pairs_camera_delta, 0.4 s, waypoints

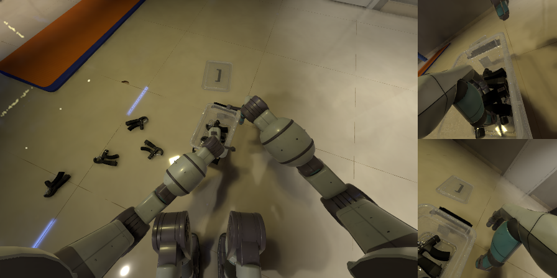R 202 -143 791, 0 35 94, 38 -87 33, 90, tips 21 3 153, 30 113 155, 6 113 155. L 39 11 890, -1 37 93, 1 93 -37, 52, tips 22 -16 153, 30 -88 154, 6 -88 154. Base. Head 0 69. Camera 917, 0 -36 -93

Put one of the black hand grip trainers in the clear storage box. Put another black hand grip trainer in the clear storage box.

R: position x=+0 y=+0 z=+0 thumb thumb_x=+0 thumb_y=-1 thumb_z=+0 index index_x=+0 index_y=+0 index_z=+0 middle middle_x=+0 middle_y=+0 middle_z=+0 | L: position x=-3 y=+11 z=+26 rotation rx=+0.2 ry=+0.2 rz=-0.2 grip=-15 thumb thumb_x=+2 thumb_y=-26 thumb_z=-4 index index_x=+0 index_y=+17 index_z=-4 middle middle_x=+0 middle_y=+11 middle_z=-3 | base forward=+0 left=+0 turn_left=+0.0 | head pan=+0.1 tilt=-0.1
